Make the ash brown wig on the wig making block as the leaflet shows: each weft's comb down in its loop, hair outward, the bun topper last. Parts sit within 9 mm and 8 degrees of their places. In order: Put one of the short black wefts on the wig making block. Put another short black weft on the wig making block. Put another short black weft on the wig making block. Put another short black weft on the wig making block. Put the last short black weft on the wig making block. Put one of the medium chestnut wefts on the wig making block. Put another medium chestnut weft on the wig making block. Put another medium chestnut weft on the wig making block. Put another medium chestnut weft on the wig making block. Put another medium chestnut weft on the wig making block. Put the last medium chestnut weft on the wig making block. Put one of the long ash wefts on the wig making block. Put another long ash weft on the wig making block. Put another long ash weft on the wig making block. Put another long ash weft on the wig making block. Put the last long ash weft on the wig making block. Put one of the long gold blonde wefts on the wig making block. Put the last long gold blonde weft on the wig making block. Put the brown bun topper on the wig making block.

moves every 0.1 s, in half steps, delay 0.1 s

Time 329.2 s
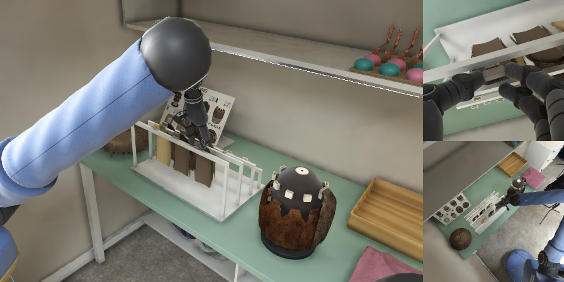C528 R497646515513596525445486582021t500477676i515524678m485518677e487537387

R498496498
R498488498m500499500
R498476498t500505499
R496460498i500494499e486484496
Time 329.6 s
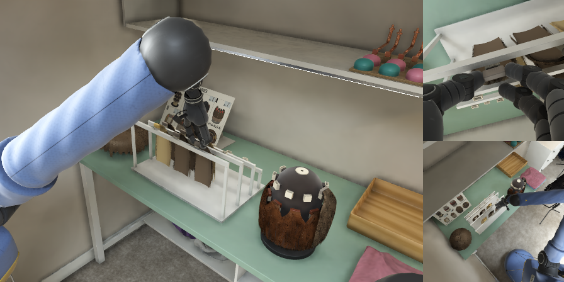C528 R498644515513596525445486582021t500477676i515523678m485518677e487536386

R500448496i500493499m500499500
R518454486498508500500t500505498m500498499
R540468473498516500500t500506499i500492498
R561480461498524498500i500491497
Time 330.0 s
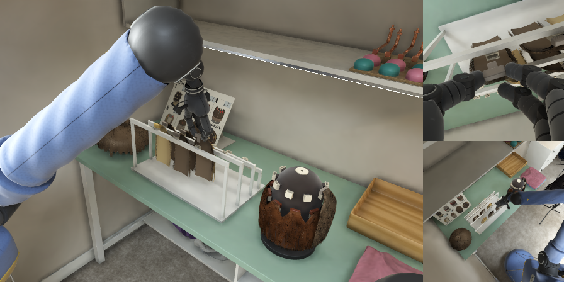C528 R500636513514596523448487585020t500478676i515524678m485516677e483532383

R575484449498530498500m500499500
R582488436496542500500t500506498i500490497m500499500e494500481
R588492426494552503500e495500489
R582498425493558507500e502504496
